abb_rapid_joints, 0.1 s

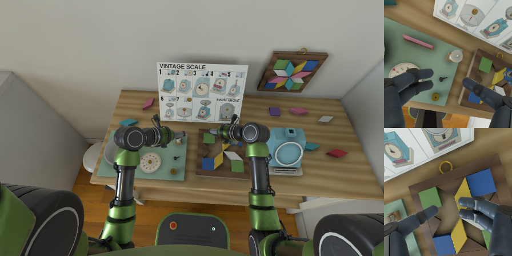R joints -5 -5 116 41 -79 107, 502 -105 878, 31 8 -95, -22 -96 -15, 34, tips 0 -25 129, 12 25 130, -12 25 130. L joints -2 -14 134 43 -83 110, 442 124 941, 37 -10 -92, 25 -95 20, 48, tips 0 33 130, 12 -32 131, -12 -32 131. Torso joints 630. Base. Camera 100 5 1621, 51 4 -86, 7 -100 0
T_ROB_R: MoveAbsJ [-5.1,-5.2,115.6,41.1,-79.1,106.5], vmax, fine, tool0;
T_ROB_R: g_MoveTo 33.6;
T_ROB_R: Set_thumb [0.0,-25.2,128.8];
T_ROB_R: Set_index [11.5,25.4,130.2];
T_ROB_R: Set_middle [-11.5,25.4,130.1];
T_ROB_L: MoveAbsJ [-1.6,-14.3,133.5,42.8,-83.0,109.9], vmax, fine, tool0;
T_ROB_L: g_MoveTo 48.1;
T_ROB_L: Set_thumb [0.0,33.0,129.7];
T_ROB_L: Set_index [11.5,-32.2,130.5];
T_ROB_L: Set_middle [-11.5,-32.2,130.6];
Set_torso [630.4];
Set_base [0.0,0.0,0.0];

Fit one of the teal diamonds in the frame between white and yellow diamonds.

T_ROB_R: MoveAbsJ [-0.2,-11.1,123.5,40.4,-73.7,111.6], vmax, fine, tool0;
T_ROB_R: g_MoveTo 28.3;
T_ROB_R: Set_thumb [0.0,-24.2,128.8];
T_ROB_R: Set_index [11.5,24.4,130.2];
T_ROB_R: Set_middle [-11.5,24.4,130.1];
T_ROB_L: MoveAbsJ [-1.7,-14.3,133.5,42.7,-83.0,109.9], vmax, fine, tool0;
T_ROB_L: g_MoveTo 48.4;
T_ROB_L: Set_index [11.5,-31.9,130.6];
T_ROB_L: Set_middle [-11.5,-31.9,130.6];
Set_base [0.0,0.1,0.0];
